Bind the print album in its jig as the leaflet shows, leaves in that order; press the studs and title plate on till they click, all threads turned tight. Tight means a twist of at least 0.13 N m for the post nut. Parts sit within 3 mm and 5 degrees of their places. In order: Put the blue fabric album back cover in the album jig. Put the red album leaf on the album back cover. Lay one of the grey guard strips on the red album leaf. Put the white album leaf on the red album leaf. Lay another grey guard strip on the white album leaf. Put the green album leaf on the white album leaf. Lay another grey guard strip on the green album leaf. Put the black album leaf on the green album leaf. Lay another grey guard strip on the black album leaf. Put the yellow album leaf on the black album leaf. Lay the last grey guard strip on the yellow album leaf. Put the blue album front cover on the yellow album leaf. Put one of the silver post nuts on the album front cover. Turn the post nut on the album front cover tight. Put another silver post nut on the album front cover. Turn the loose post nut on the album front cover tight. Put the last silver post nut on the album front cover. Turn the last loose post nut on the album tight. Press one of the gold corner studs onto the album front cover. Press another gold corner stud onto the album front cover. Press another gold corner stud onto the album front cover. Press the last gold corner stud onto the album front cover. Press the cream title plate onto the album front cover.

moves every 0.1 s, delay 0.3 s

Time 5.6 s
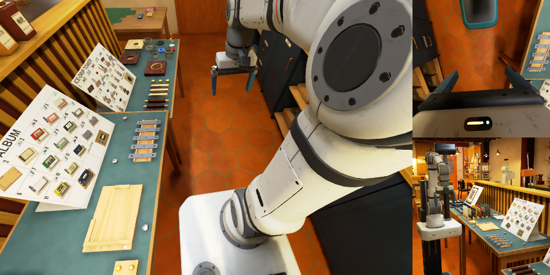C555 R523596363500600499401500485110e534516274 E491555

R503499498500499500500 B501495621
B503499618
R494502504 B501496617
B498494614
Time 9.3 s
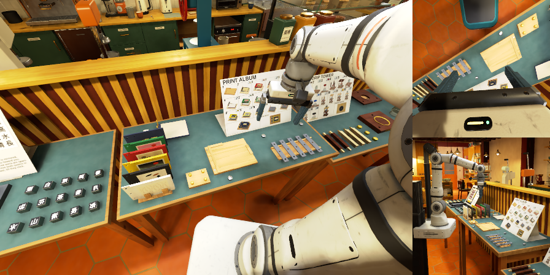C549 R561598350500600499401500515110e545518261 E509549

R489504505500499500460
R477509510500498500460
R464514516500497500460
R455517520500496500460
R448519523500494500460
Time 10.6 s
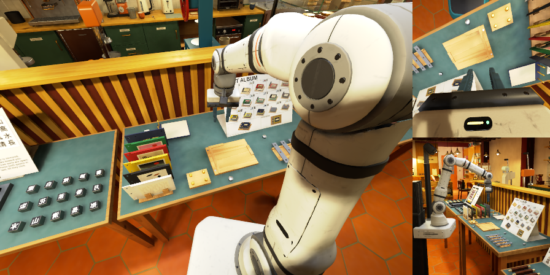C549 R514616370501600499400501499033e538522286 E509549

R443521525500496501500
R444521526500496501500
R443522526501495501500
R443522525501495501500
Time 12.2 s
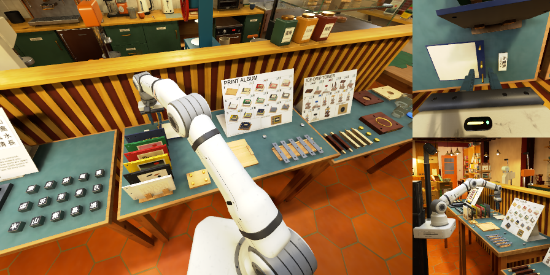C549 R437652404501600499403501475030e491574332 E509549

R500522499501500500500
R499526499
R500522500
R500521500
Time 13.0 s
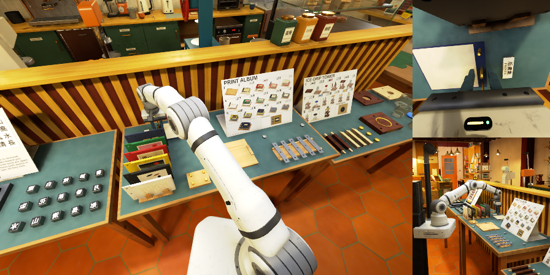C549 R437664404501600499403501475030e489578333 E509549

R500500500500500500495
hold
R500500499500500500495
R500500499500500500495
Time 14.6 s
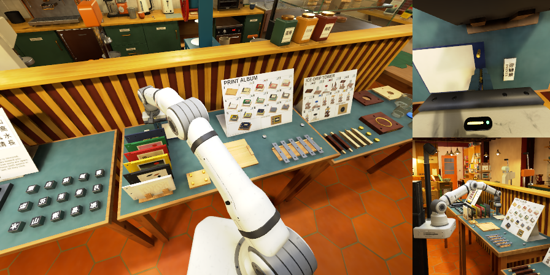C549 R437667404501600500403500476006e489579334 E509549

hold
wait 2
R500490499
R500478500
R500463500
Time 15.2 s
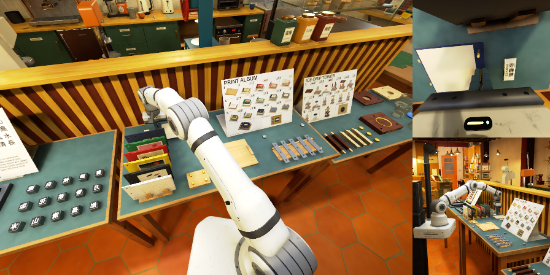C549 R437667404501600499403500476005e489579334 E509549

R500452500
R500442500
R500435499500500499505
R502433498
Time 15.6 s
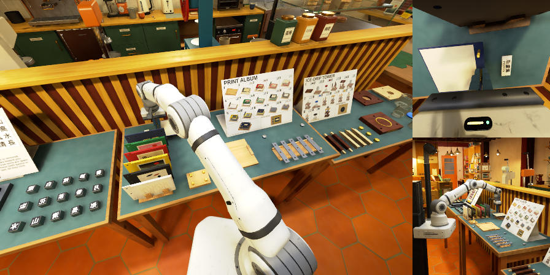C549 R437658404500600499403500476005e490575332 E509549

R507437496
R523455488
R539476479500499500500
R549498473
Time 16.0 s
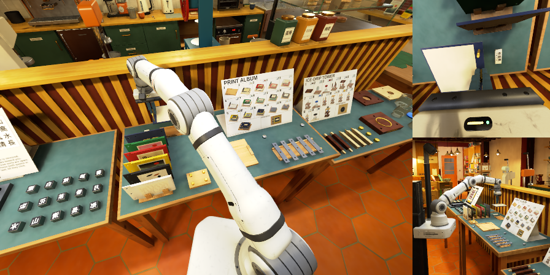C549 R437631404501600500403501476004e492569329 E509549

R552516472500499499500
R552527472
R553529471499499499500
R554529470
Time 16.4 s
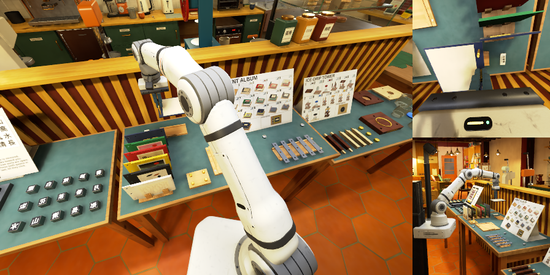C549 R452620396500600500403500475004e503549320 E509549

R553529470500499499500
R553529471
R553529471
R553529471
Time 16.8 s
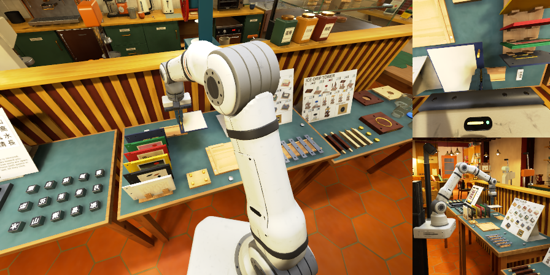C549 R475633384500600499403500474004e516536310 E509549

R552528472500499499500
R545525475
R537522479
R526519485
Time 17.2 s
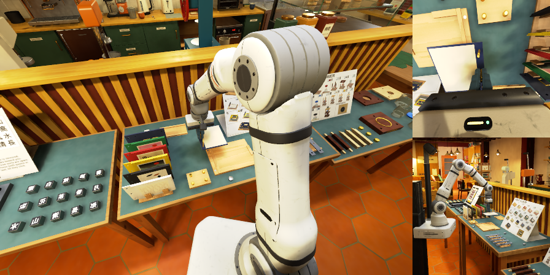C549 R498646371500600500404500473004e526530303 E509549

R516517491
R507511496
hold
hold
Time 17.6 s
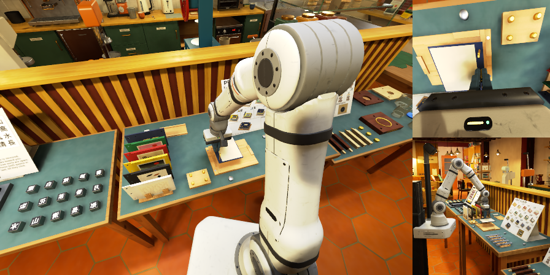C549 R515656362500600500404500472004e532528302 E509549

R500499500500499500505
hold
hold
R500504500
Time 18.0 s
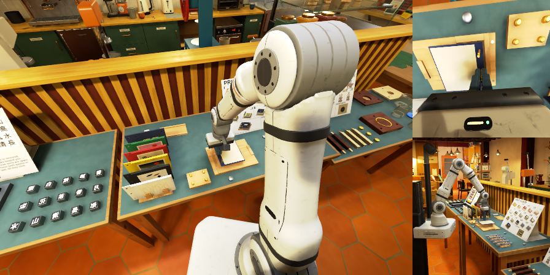C549 R517659360500600500404500472004e532529303 E509549

R500510500
R500511500
R500509499
R500506499
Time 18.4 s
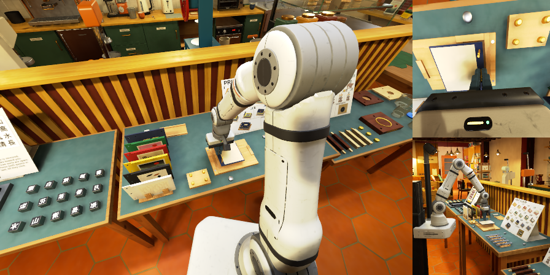C549 R516660361500600500404500472004e532529304 E509549

R500504500
R501502500
R501502500
R500503499
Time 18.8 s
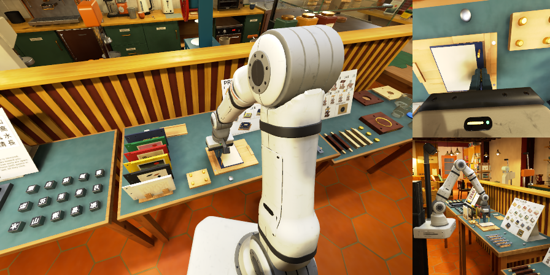C549 R516664360500600500404500472004e531531307 E509549

R500504500
R500502500
hold
hold
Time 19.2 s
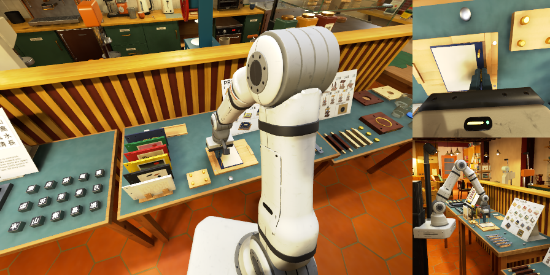C549 R517666360500600500404500472004e531531308 E509549

R500500500501500500526
hold
hold
hold
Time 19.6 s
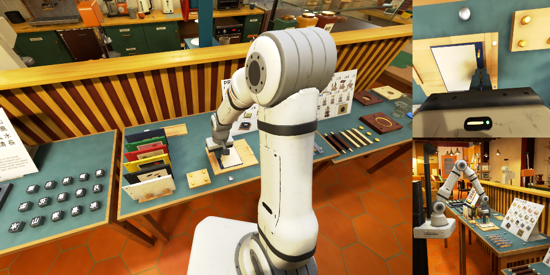C549 R517666360500600500404500472004e531532309 E509549

hold
hold
R500496500
R500488500
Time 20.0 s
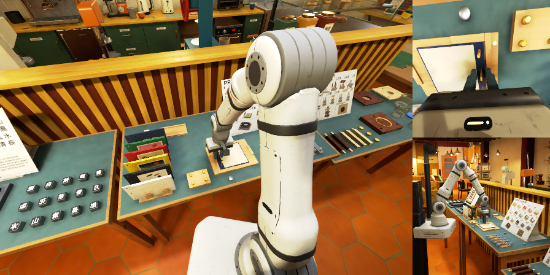C549 R517666360500600500404500472026e531532308 E509549

R500480500
R500475499
R500476500
R500480500
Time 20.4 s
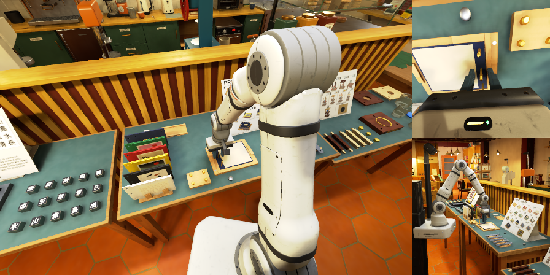C549 R517664360500600500404500472030e531531307 E509549

R500487500
R500494500
hold
hold
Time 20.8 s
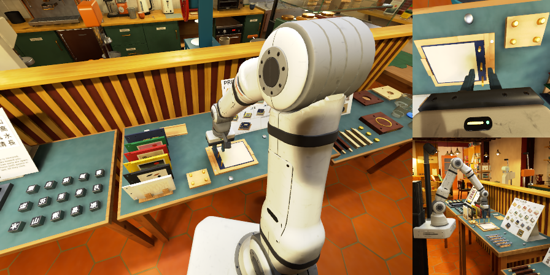C549 R517654360500600501404500471030e533527300 E509549

R496490500
R491482500499501501496
R485485500496510509500
R481494500493520517500
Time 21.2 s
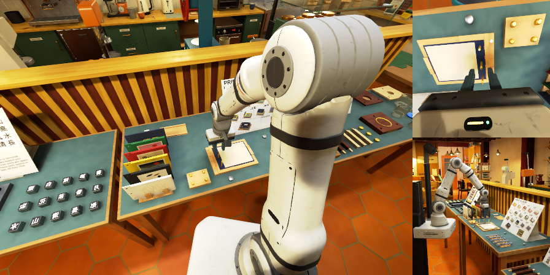C549 R517653360500600500404500472030e533526299 E509549

R478500500489525521500
R475502499486526522500
R472503500484526522500
R471503501482526522500
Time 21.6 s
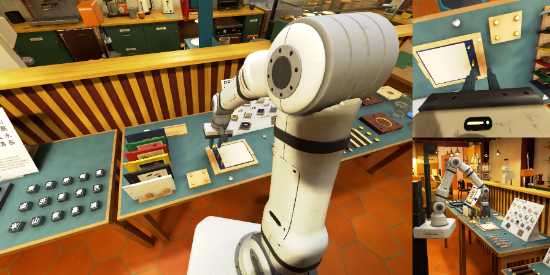C549 R511647360487599496402487487026e535526297 E509549

R470503500479524521500
R471503500477523520500
R471503500475521520500
R472503500474519519500
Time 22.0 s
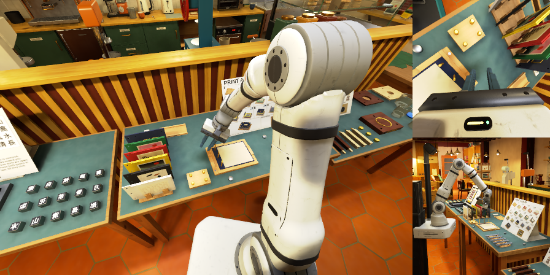C549 R498648360453587485414459531026e537529306 E509549

R473502501472517518500
R473502501470515518500
R474501500469513518500
R475501500469510517500
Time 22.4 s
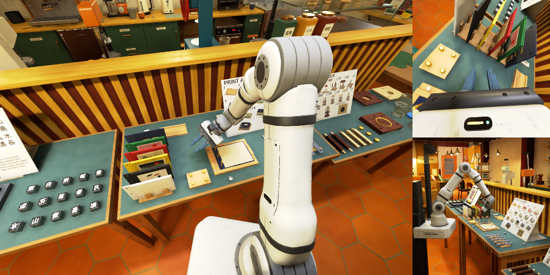C549 R486649360425562477443457570026e537538319 E509549

R477501499473507514500
R479501498479504511500
R479502496489502506500
R480503495497501502500
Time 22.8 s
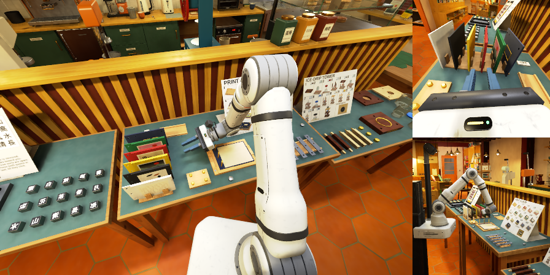C549 R474650361408529472467484593026e534551333 E509549

R487502497
hold
hold
R500499500500500500500
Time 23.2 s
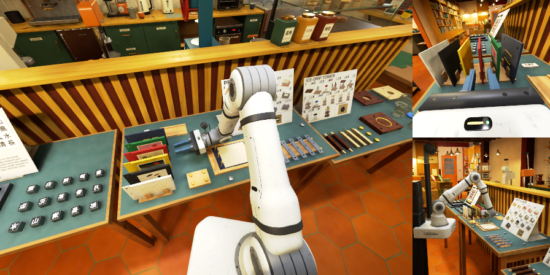C549 R465650360405514472471500596026e529558338 E509549

R499499499
R492501497
R485502495500500501500
R482503494
